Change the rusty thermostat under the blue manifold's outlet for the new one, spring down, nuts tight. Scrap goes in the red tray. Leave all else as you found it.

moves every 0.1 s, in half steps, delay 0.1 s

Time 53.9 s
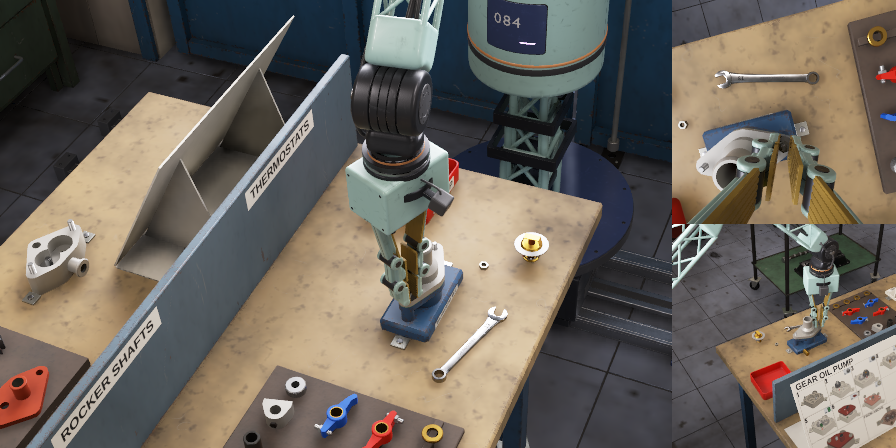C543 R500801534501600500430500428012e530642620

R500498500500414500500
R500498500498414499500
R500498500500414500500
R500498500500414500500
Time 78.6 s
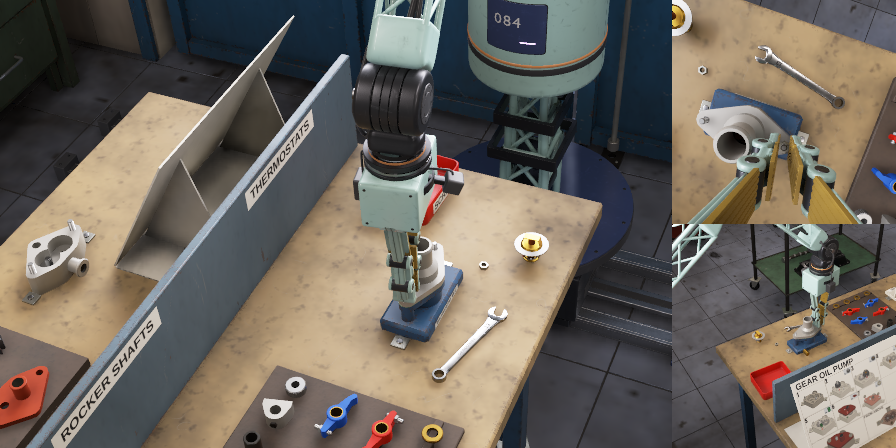C543 R500801534500600500480500402012e530641620

R500498500500414500500
R500498500500414500500
R500498500500416500500
R500498500499416502500
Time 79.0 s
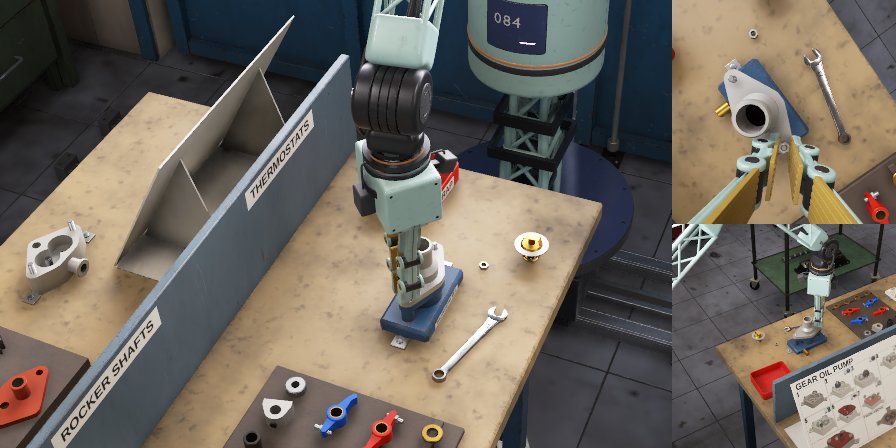C543 R500800534500600500540500408012e530641620

R500498500500416500500
R500498500500414500500
R500498500500414500500
R500496500499416502500
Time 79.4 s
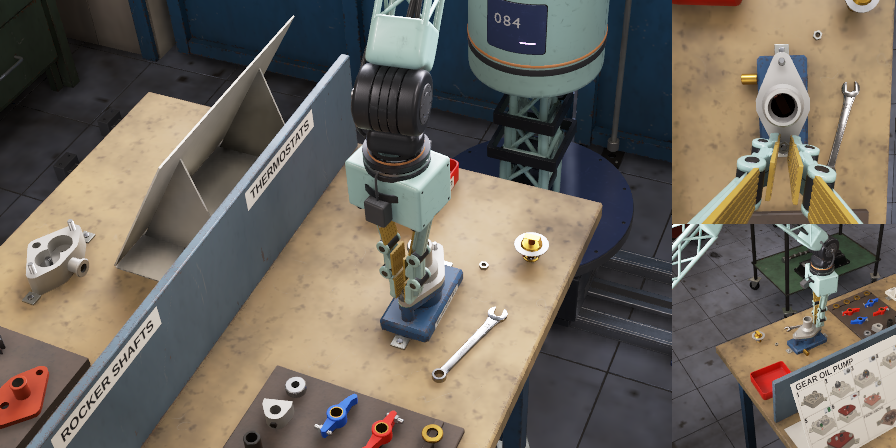C543 R500800534501600500586500448012e530641620

R500496500500416500500
R500496500502414501500
R500496500500414500500
R500496500499416502500
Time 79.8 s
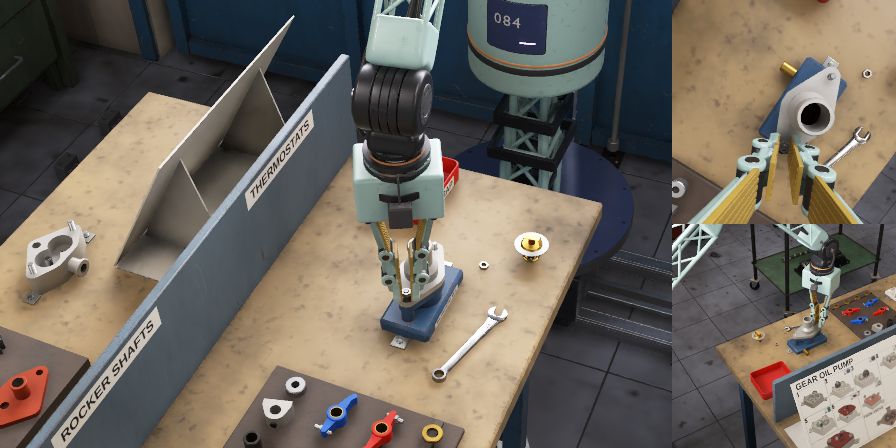C543 R500800534500600500600500507012e530642620

R500496500500416500500
R500496500500414500500
R500496500500414500500
R500496500500416500500
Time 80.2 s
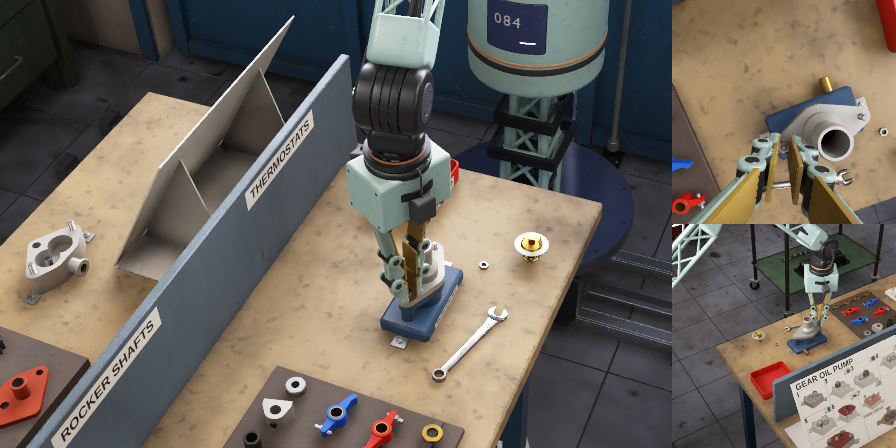C543 R500800534500600500577500564012e530641620

R500496500500416500500
R500496500500416500500
R500496500500414500500
R500498500500416500500
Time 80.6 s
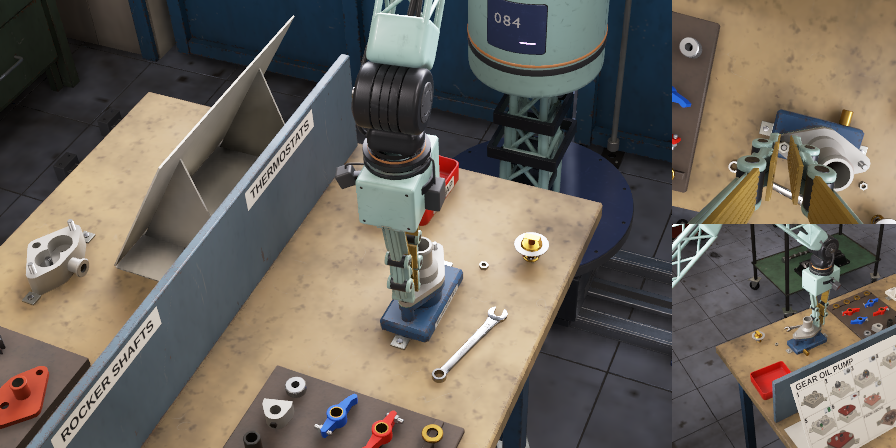C543 R500800534500600500527500596012e530641621

R500500500500442500500
R500498500500476500500
R500496500
hold
